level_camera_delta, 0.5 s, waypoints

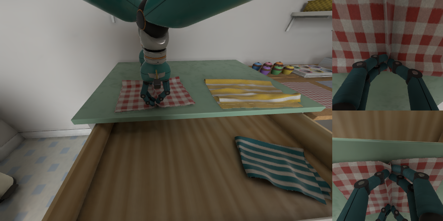R -35 236 339, -4 99 11, -99 -2 -17, 0, tips 0 -4 145, 12 16 145, -12 9 147. L -65 235 497, -1 99 12, -99 1 -16, 0, tips 0 7 146, 12 -7 146, -12 -7 148. Base. Head 17 40. Camera 1054, 0 64 77, 100 0 0

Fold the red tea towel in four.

R500495499500500500500t500521487i500487495m500481490 L499494501500500501500t500477487i500515493m500521490 B500500500
